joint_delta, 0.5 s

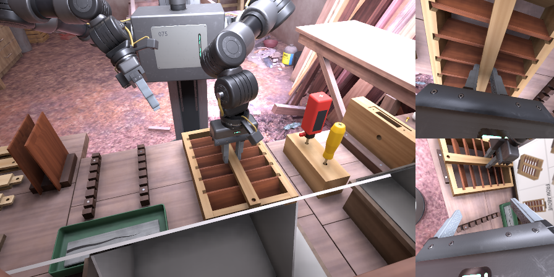R joints 121 30 -98 117 -55 -1 75, 543 -57 191, 45 48 -75, 80 16 58, 110. L joints 116 4 -130 64 -67 41 161, 636 145 70, -2 -1 -100, 21 -98 0, 25. Torso joints 552. Base. Camera 1103 71 530, -77 2 -64, 5 100 -3

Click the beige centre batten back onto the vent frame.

R498498499493501503496500 L476503521483479476482475 T499 B500500500
